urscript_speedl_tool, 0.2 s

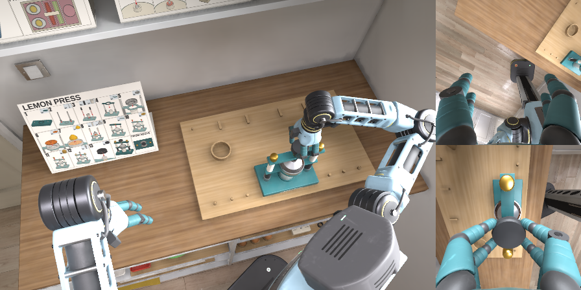R 263 921 472, 0 100 0, 25 0 -97, 36, tips 19 -26 130, 19 27 131, -19 28 131, -19 -26 130. L -202 661 138, 0 100 0, 72 0 69, 112, tips 19 66 131, 19 -66 131, -19 -66 131, -19 66 131. Base. Camera 2047, 0 89 46, 100 0 0

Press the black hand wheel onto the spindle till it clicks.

speedl(in_tool([-0.007, -0.004, 0.004, 0.00, 0.00, 0.00]), a=5) # right
rq_move(206) # right
set_thumb([0.000, 0.000, 0.000]) # right
set_index([0.005, -0.001, 0.000]) # right
set_middle([0.005, 0.000, 0.000]) # right
set_ring([0.005, 0.000, 0.000]) # right
speedl(in_tool([0.000, 0.000, 0.000, 0.00, 0.00, 0.00]), a=5) # left
rq_move(0) # left
set_thumb([0.000, 0.000, 0.000]) # left
set_index([0.000, 0.000, 0.000]) # left
set_middle([0.000, 0.000, 0.000]) # left
set_ring([0.000, 0.000, 0.000]) # left
set_base([0.000, 0.000, 0.00])
